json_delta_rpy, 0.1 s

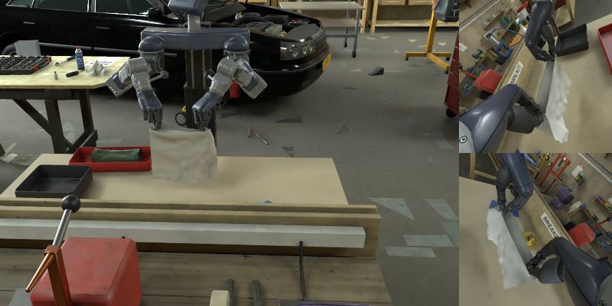R 684 -80 1110, 0 0 -100, 82 57 0, 0, tips 15 41 125, 26 46 124, 8 51 125, -10 43 56, -22 42 51. L 684 98 1109, -1 0 -100, -64 77 0, 0, tips 18 -39 124, 23 -50 126, 6 -47 126, -10 -42 56, -22 -41 51. Base. Camera 2263 274 1744, -90 -4 -43, -4 100 -1

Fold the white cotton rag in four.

{"right": {"position": {"x": -0.9, "y": -4.4, "z": -10.6}}, "left": {"position": {"x": -1.3, "y": -3.9, "z": -10.4}}}
